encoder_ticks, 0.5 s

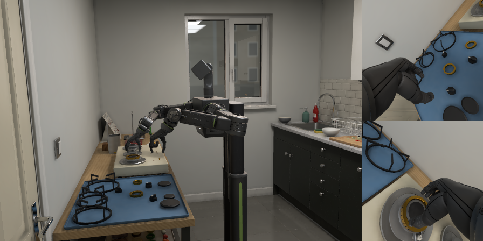R joints 81 40 -93 112 44 -72 77, 535 -97 156, 0 1 -100, 100 6 0, 62, tips 13 2 105, 18 76 106, 3 77 105, -10 77 102, -23 77 91. L joints 121 100 -111 121 85 -64 9, 421 400 260, -1 0 -100, -97 25 1, 26, tips 13 -13 104, 12 -66 105, 5 -37 63, -8 -34 56, -18 -33 50. Torso joints 827. Base. Camera 542 1877 609, -16 -98 -14, -99 17 -3
2972,2503,988,3319,2553,1225,2921,62,13,2,105,18,76,106,3,77,105,-10,77,102,-23,77,91,3425,3186,782,3429,3017,1317,2146,26,13,-13,104,12,-66,105,5,-37,63,-8,-34,56,-18,-33,50,827,0,0,2048

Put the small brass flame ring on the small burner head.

3034,2223,886,3167,2580,1251,3006,68,13,-1,105,18,79,106,3,80,105,-10,80,102,-24,81,89,3425,3187,782,3429,3017,1317,2146,26,13,-13,104,13,-65,105,5,-37,63,-8,-34,55,-17,-33,50,827,0,0,2048
